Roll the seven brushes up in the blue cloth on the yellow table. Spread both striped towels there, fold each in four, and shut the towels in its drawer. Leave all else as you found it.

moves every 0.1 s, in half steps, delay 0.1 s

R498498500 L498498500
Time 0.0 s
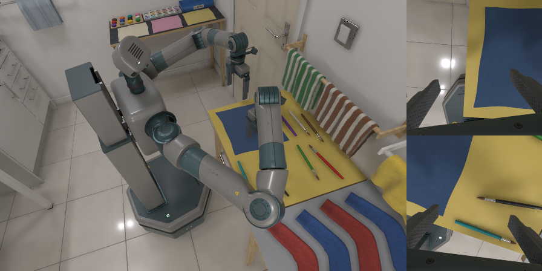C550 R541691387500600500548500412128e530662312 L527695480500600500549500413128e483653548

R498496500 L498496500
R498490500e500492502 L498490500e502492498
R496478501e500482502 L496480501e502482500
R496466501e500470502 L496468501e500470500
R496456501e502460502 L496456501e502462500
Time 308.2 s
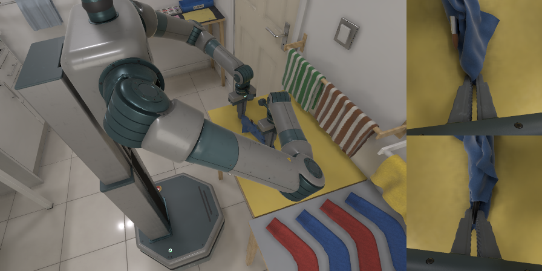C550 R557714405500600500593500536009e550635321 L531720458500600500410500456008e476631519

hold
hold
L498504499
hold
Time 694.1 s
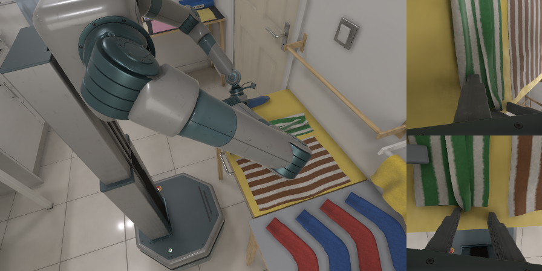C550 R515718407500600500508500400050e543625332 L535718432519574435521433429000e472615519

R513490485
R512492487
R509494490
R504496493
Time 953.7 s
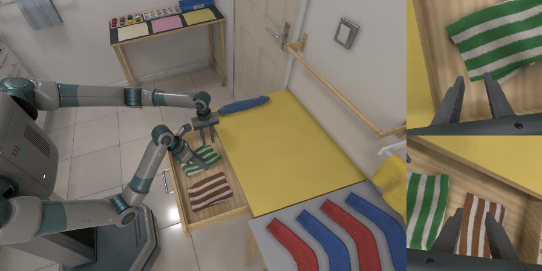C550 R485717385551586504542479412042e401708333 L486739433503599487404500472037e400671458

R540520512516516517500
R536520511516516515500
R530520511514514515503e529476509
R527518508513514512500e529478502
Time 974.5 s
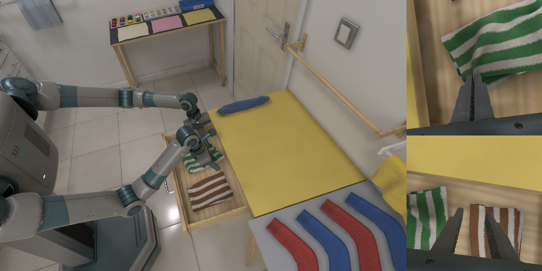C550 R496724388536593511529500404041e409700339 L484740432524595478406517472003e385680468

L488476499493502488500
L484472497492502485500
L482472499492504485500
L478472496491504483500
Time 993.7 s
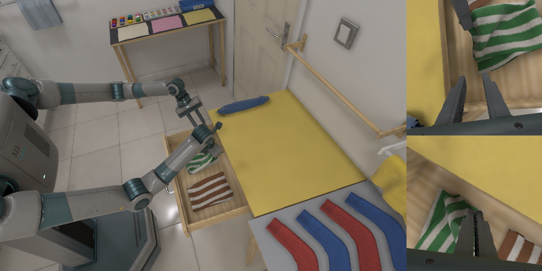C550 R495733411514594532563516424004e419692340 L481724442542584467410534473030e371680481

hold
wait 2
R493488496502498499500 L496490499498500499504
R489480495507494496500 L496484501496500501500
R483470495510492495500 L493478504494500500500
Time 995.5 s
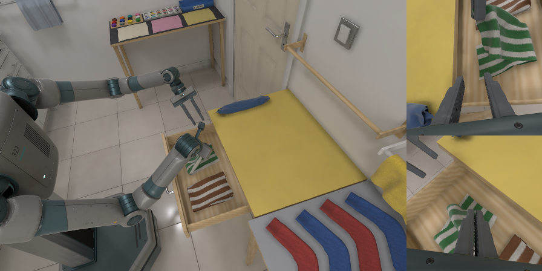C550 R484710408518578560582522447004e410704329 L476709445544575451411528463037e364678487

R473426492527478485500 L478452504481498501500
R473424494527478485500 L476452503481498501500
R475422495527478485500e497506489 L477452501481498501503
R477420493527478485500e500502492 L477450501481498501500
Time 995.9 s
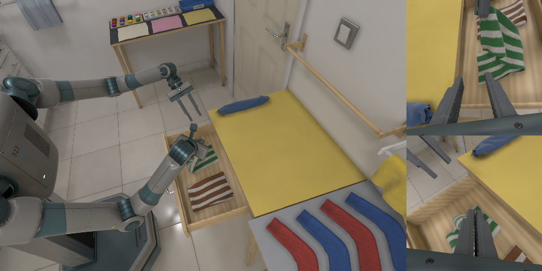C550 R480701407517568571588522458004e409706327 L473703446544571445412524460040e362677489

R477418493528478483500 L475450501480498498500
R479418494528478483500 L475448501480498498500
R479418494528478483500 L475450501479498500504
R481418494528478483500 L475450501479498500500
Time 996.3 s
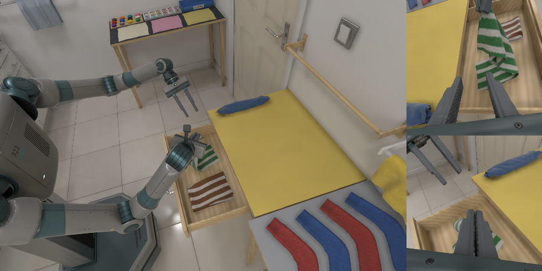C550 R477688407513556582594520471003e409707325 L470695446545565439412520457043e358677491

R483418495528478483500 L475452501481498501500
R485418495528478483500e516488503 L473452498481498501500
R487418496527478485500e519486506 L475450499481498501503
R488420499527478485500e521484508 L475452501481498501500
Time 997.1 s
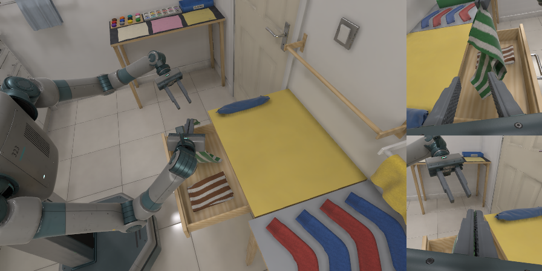C550 R473664406500529596600508498003e414703325 L462681447547551428413511451050e351677494

R495432496520484489500 L479460500484498499504
R496436499513490491500 L479460500485498500500
R498438499 L481462501485500500500
R499442498 L481464501485500500500
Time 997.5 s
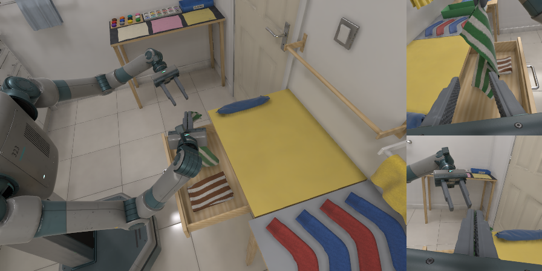C550 R472654406493519598600501507003e418700326 L459675447548544424414506449054e348678495

R501444498502498499500 L484468499487500500500
R501450498 L485470500487498500500
R501454498e523474513 L486472498489498501505
R501458498 L488474499490498499500
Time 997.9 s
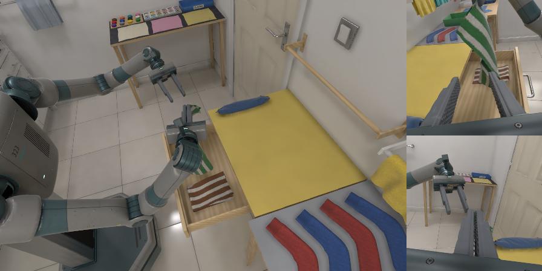C550 R472645406492518598600500508003e422696327 L457670448549539422414503448054e346678495

R501462498 L490476499492500500497
L492482500
hold
R499492498
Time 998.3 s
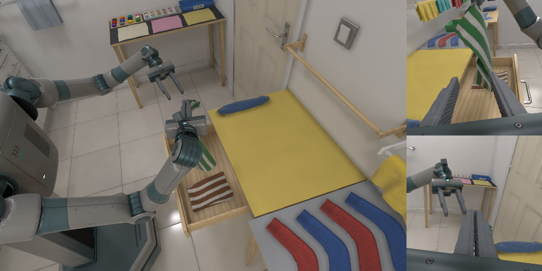C550 R472640406492518598600500508003e425693329 L455667448549535420415500448056e345678496

hold
R499496498
hold
hold
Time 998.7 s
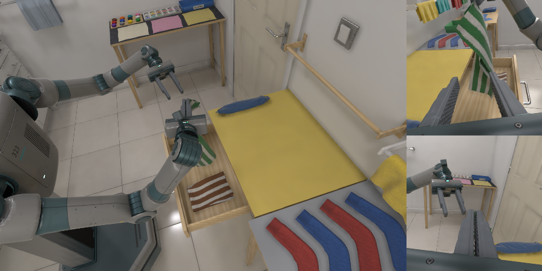C550 R473639406492517598600500508003e425692329 L455666448549535420415500448056e345678496

hold
hold
hold
hold
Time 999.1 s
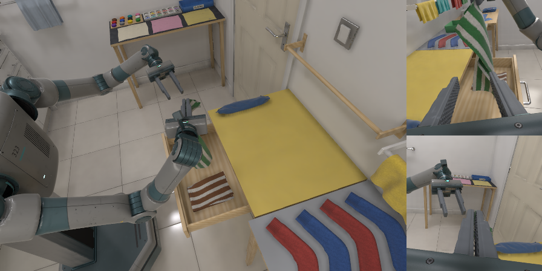C550 R473639406492517598600500508003e425692329 L455666448549535420415500448056e345678496

hold
hold
hold
hold
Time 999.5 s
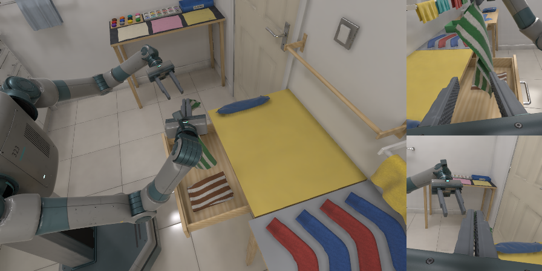C550 R473639406492517598600500508003e425692329 L455666448549535420415500448056e345678496

hold
hold
hold
hold
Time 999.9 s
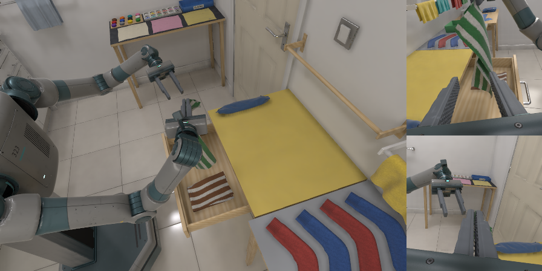C550 R473639406492517598600500508003e425692329 L455666448549535420415500448056e345678496

hold
hold
hold
hold
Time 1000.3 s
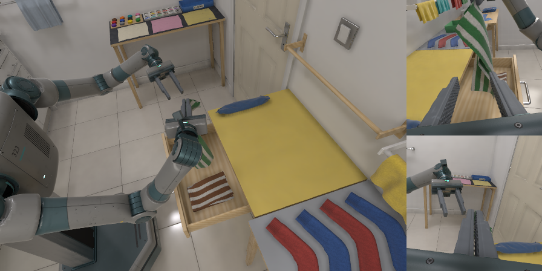C550 R473639406492517598600500508003e425692329 L455666448549535420415500448056e345678496

hold
hold
hold
hold
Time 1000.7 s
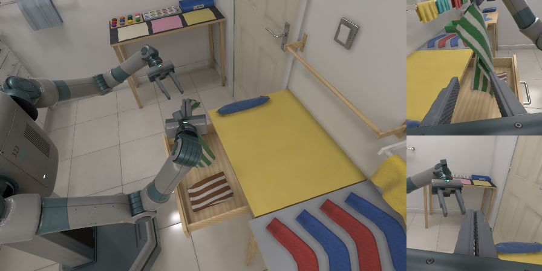C550 R473639406492517598600500508003e425692329 L455666448549535420415500448056e345678496

hold
hold
hold
hold
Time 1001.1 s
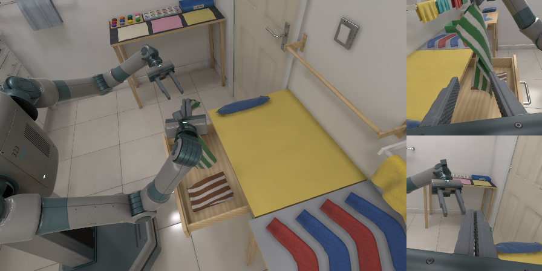C550 R473639406492517598600500508003e425692329 L455666448549535420415500448056e345678496

hold
hold
hold
hold
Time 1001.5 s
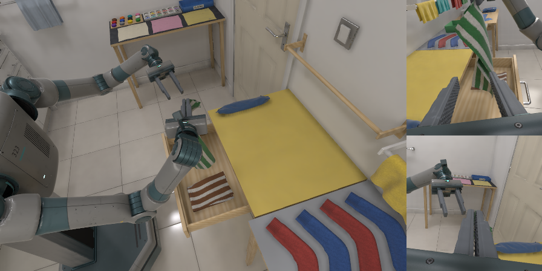C550 R473639406492517598600500508003e425692329 L455666448549535420415500448056e345678496

hold
hold
hold
hold
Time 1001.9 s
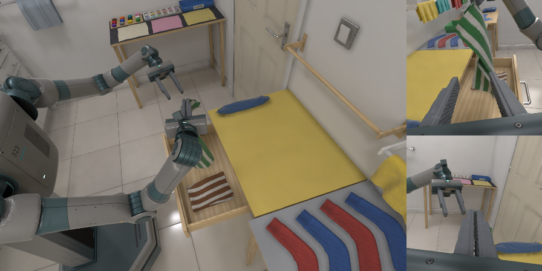C550 R473639406492517598600500508003e425692329 L455666448549535420415500448056e345678496

hold
hold
hold
hold
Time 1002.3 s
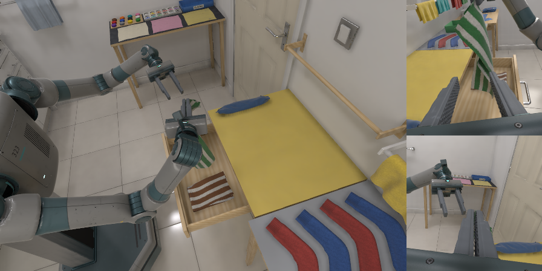C550 R473639406492517598600500508003e425692329 L455666448549535420415500448056e345678496

hold
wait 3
R497498497500496500500 L499494496498502499500
R495498496500492500500 L500492494498504499500
R493496496500488500500 L501490490498508499500
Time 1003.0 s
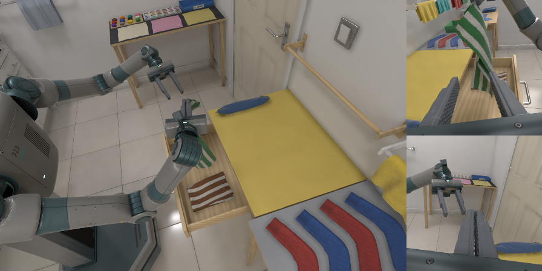C550 R473639406491517598600500509003e425692329 L455666448549534420415500448056e345678496

R493496496500486500500 L501488490498510499500
R491496495500484500500 L501486488498512499500
R489498495500482500500e522484483 L501484488498514499500
R487498496500478500500e528480477 L500484485498516499500
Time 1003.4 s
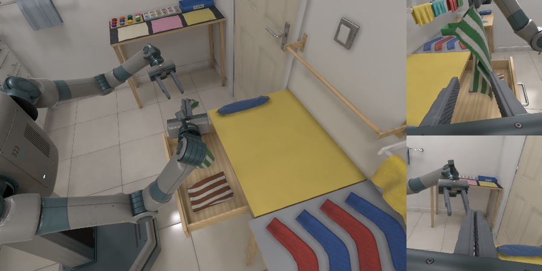C550 R472639406485518597599500515003e427691328 L455665447545533417412499452056e348678495

R487498496500476500500e531478474 L502482486496516499503
R487496494500476500500e530476477 L503484484496518499500
R487496494500474500500e533474474 L503482484496518499497
R487494494500474500500e536470471 L503482484496520499500
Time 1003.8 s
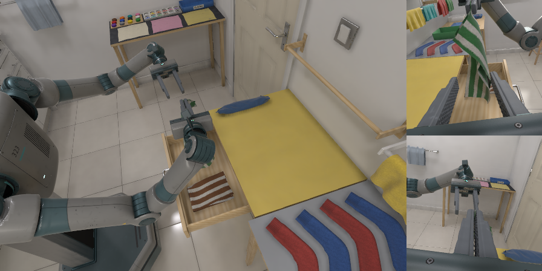C550 R470639406473518595596500527003e431688325 L456663445538531413408499460059e353676494

R485496494500472500500e535468475 L503480484496520499496
R485496494502472501500e534464477 L503480484496520499500
R485498494500470500500e535460475 L503478484496520499500
R485498495500470500500e538456472 L501478482496522499500
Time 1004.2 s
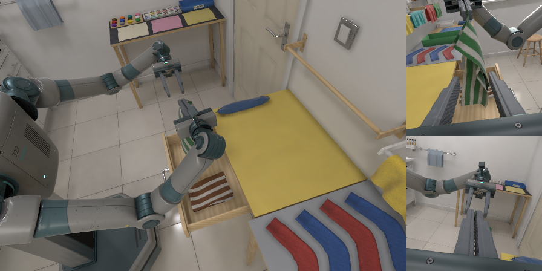C550 R468638405458517589591500542003e438682320 L457660443527529408404499471054e362674491

R485496494500470500500e538454476 L501478482496522499500
R485496494500470500500e533454487 L503478482496522499503
R485496494500470500500e533450493 L503478482496522499500
R485496495500470500500e531448493 L503478482496522499500
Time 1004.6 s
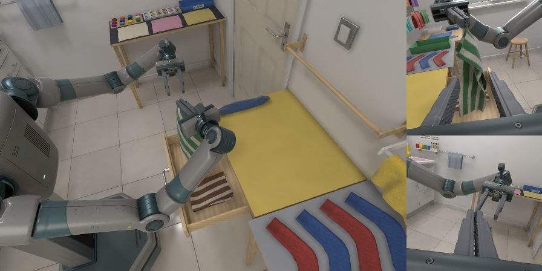C550 R466638405444518581582500557003e443675317 L457657440516526405402499483057e370671489

R485496494500470500500e531446493 L501478482496520499495
R485496494500472500500e531444493 L501478482496520499500
R485496494500472500500e530442496 L501480482496520499500
R487498494500474500500e524446503 L501482484498518499500
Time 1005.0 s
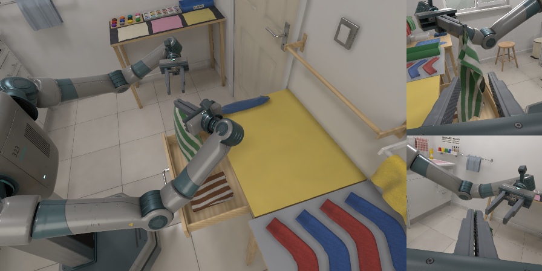C550 R464638405433517572574500568003e447669316 L458654438507524403400499493052e375668486

R487496494500476500500e521448513 L503482484498518499500
R487496494500478500500e518452516 L502482486498516499500
R487496494500478500500e515454519 L502484486496516499500e537468486
R489496495501480498500e513456519 L500486487498514499500e531468493
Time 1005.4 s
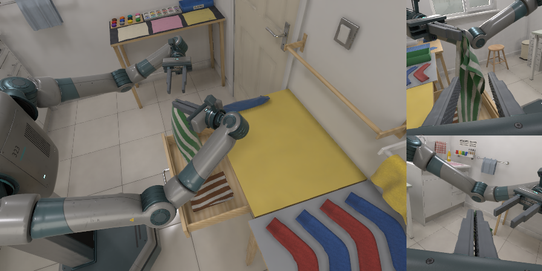C550 R462638404424517563564501577003e450662317 L458652436497523403400499503052e382665483

R488496497500482500500e513456520 L501486488498512499500e527468493
R490496497500484500500e511460518 L499488489498512499500e526472491
R490498497500486500500e510464515 L501488490498510499500e525476487
hold
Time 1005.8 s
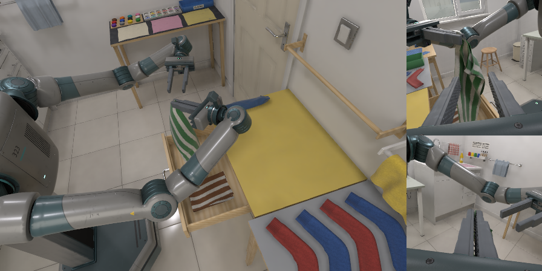C550 R461637404418517554555500584003e452655319 L459650435489521403401500511052e387660482

L499494496
hold
hold
hold
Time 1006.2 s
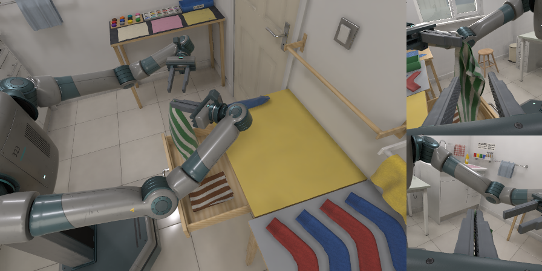C550 R460638404416517552552500585003e453653320 L459649434487521403401500513052e387659482

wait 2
L497498495500500500505
L501502484
L503506470
L504508457
L503508455
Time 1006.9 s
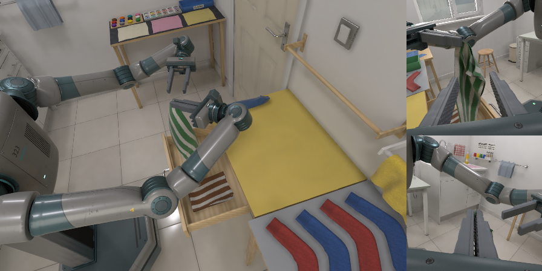C550 R460638404416517552552500585003e453653320 L459650433487521403401500513057e388660481

L502506459
L498506466
L497506468
L493506467
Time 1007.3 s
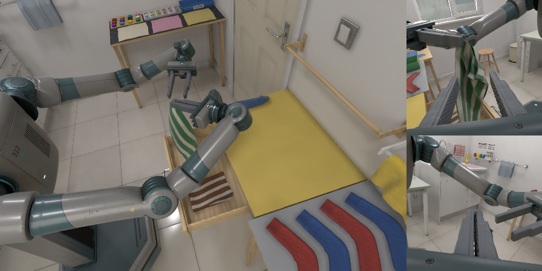C550 R460638404416517552552500585003e453653320 L460651427487521403401500513057e388663479

L492506462
L494506458
L492506456
L492508456
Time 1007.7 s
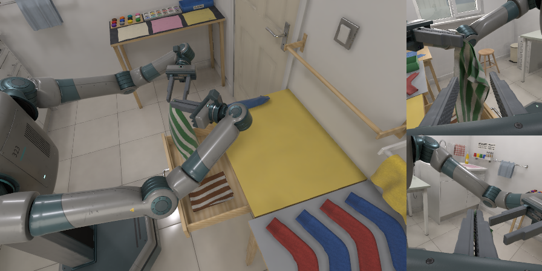C550 R460638404416517552552500585003e453653320 L459652421487521403401500513057e387665478

L492508456
L493506460
L494506465
L494504471
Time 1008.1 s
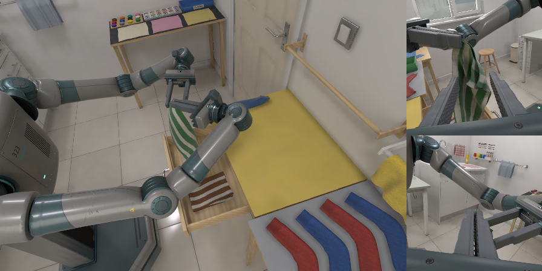C550 R460638404416517552552500585003e453653320 L459654415487521403401500513057e387669476

L496502480
hold
hold
hold
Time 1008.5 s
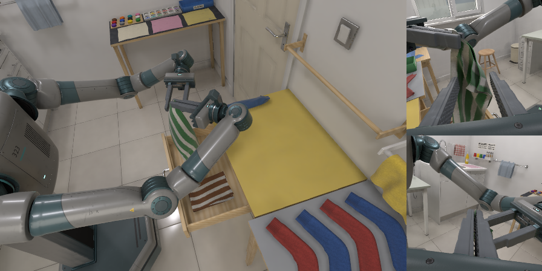C550 R460638404416517552552500585003e453653320 L458655412487521403401500513057e387670475

hold
L497498497500500500492
L496498499
hold
hold
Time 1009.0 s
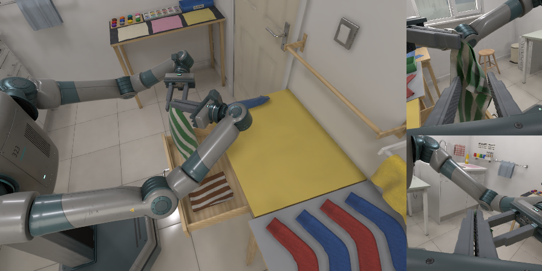C550 R460638404416517552552500585003e453653320 L458655411487521403401500513049e387670475

L498498499500500500492
hold
hold
hold
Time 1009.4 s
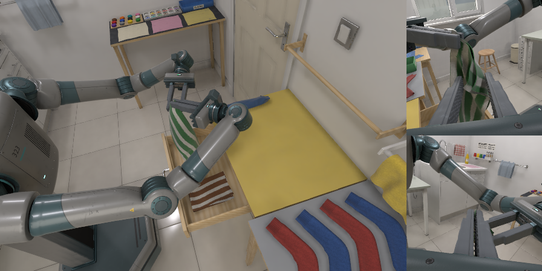C550 R460638404416517552552500585003e453653320 L458655412487521403401500513041e386670475

L498496499501500498492
hold
hold
L496498499
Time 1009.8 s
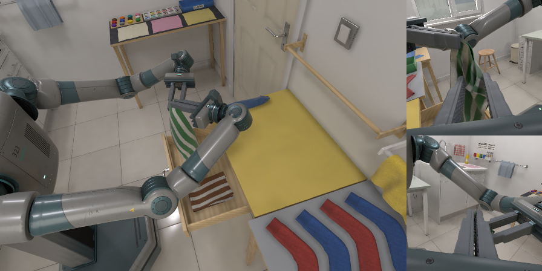C550 R460638404416517552552500585003e453653320 L458655412487521403401500513033e387670475

hold
hold
hold
hold
L499498498
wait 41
L499498498500500500490
L496498499500500500490
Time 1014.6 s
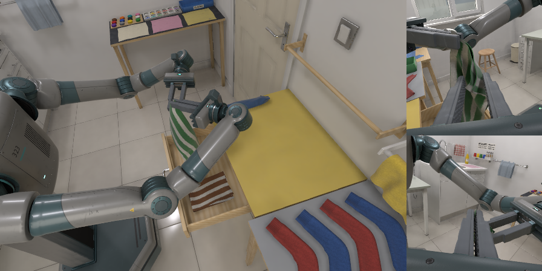C550 R460638404416517552552500585003e453653320 L458655412488521403401500513033e386670476

hold
hold
L498498499500500500492
hold
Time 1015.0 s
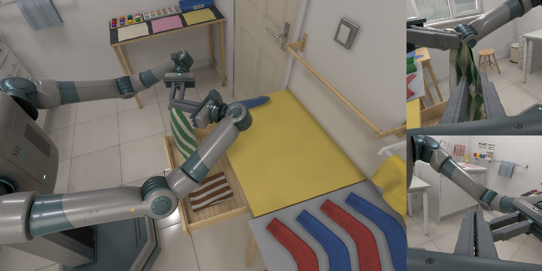C550 R460638404416517552552500585003e453653320 L458655412488521403401500513023e386670476

hold
hold
L497496497500500500494
L496496499
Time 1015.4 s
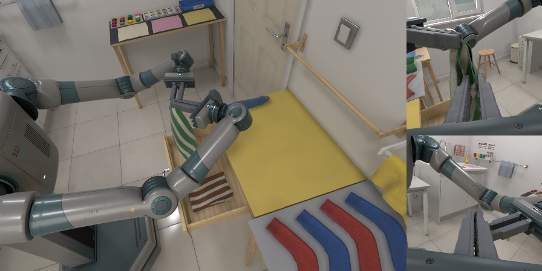C550 R460638404416517552552500585003e453653320 L458655412487521403401500513007e386670476

hold
hold
L498498499502500501495
hold
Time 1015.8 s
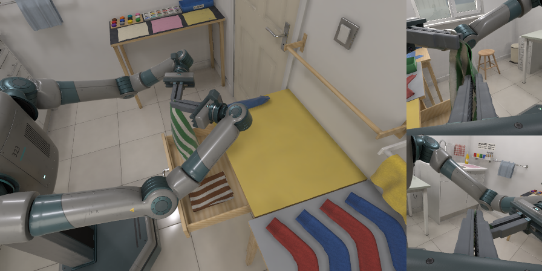C550 R460638404416517552552500585003e453653320 L458654412487520403401500513003e386670476

hold
L498498499500500500500
hold
hold
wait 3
